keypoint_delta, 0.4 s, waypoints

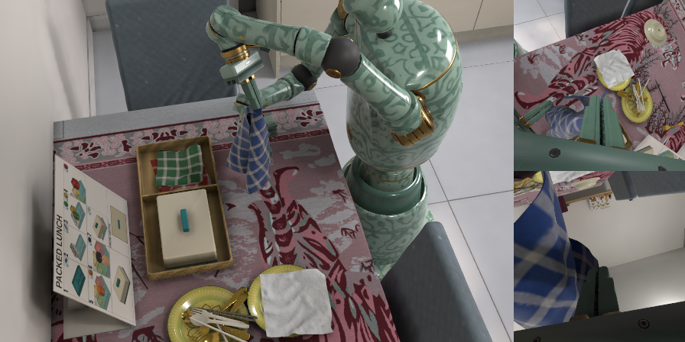R 11 1426 1178, 30 -8 -95, 95 0 30, 2. L -17 1173 1126, 35 80 -49, -54 -25 -80, 2. Base. Camera 1629, -1 79 61, 100 1 0

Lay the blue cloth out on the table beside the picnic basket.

R496475504509522502500522501 L510497488488511510484508502 B500500500
